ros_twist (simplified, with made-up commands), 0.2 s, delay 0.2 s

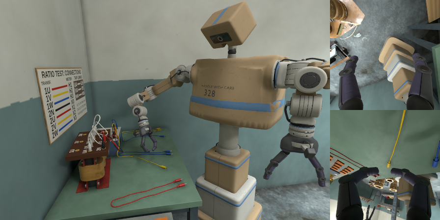R 292 -298 80, 9 48 -87, -96 -20 -21, 25, tips 0 -21 130, 0 20 130. L 252 331 182, 0 0 -100, 47 -88 0, 126, tips 0 75 146, 0 -74 147. Base. Camera 880 400 531, -69 -69 -23, -70 71 -3

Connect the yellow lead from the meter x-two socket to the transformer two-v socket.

right_twist: {linear: {x: -0.023, y: 0.080, z: -0.047}, angular: {x: 0.08, y: 0.35, z: -0.06}}
right_gripper: {position: 0.025}
right_thumb: {thumb_x: 0.000, thumb_y: 0.000, thumb_z: 0.000}
right_index: {index_x: 0.000, index_y: 0.000, index_z: 0.000}
left_twist: {linear: {x: 0.000, y: 0.000, z: 0.000}, angular: {x: 0.00, y: 0.00, z: 0.00}}
left_gripper: {position: 0.126}
left_thumb: {thumb_x: 0.000, thumb_y: 0.000, thumb_z: 0.000}
left_index: {index_x: 0.000, index_y: 0.000, index_z: 0.000}
cmd_vel: {linear: {x: 0.000, y: 0.000}, angular: {z: 0.00}}
